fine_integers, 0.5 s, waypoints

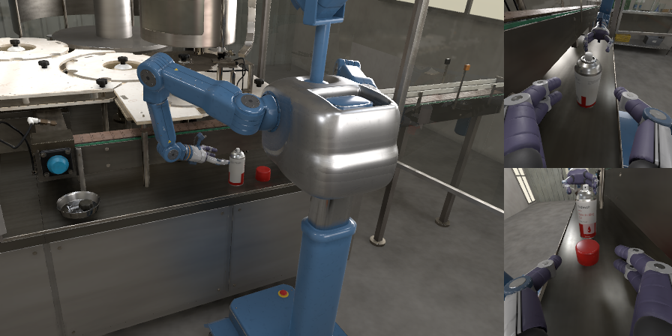R 454 -157 90, 0 95 -31, 100 0 0, 78, tips 0 -48 145, 12 47 147, -12 47 147. L 438 155 142, 16 -93 -34, -99 -17 0, 78, tips 0 48 145, 12 -47 147, -12 -47 146. Camera -998 793 905, 78 -43 -46, -45 -89 7
45379,-15729,8964,-14365,-14385,-10427,7836,0,-4844,14534,1152,4709,14659,-1152,4696,14662,43830,15492,14206,16026,-13553,11275,7833,0,4816,14549,1151,-4715,14685,-1152,-4737,14643

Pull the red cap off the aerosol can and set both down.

45341,-15684,8975,-14362,-14393,-10418,7855,0,-4887,14560,1151,4738,14659,-1152,4711,14660,43672,15540,14293,16006,-13560,11283,7873,0,4837,14587,1152,-4715,14684,-1151,-4788,14637
